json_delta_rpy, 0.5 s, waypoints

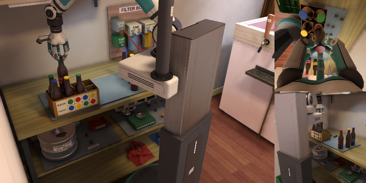R 594 243 320, 6 -1 -100, 49 -87 4, 20, tips 0 -19 146, 18 -6 147, 11 15 147, -10 14 146, -17 -6 147. Base. Camera -579 899 888, 57 -63 -52, -73 -68 1

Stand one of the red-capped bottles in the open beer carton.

{"arm": {"position": {"x": -0.2, "y": 0.6, "z": -82.6}, "rotation": {"roll": 0.0, "pitch": -0.1, "yaw": 0.0}, "grip": 0.04, "thumb": {"thumb_x": 0.0, "thumb_y": 13.8, "thumb_z": -7.8}, "index": {"index_x": -22.0, "index_y": 6.2, "index_z": -14.0}, "middle": {"middle_x": -12.6, "middle_y": -17.1, "middle_z": -12.4}, "ring": {"ring_x": 13.1, "ring_y": -16.5, "ring_z": -12.5}, "little": {"little_x": 20.8, "little_y": 5.5, "little_z": -12.9}}, "base": {"forward": 0.1, "left": 0.0, "turn_left": 0.0}}
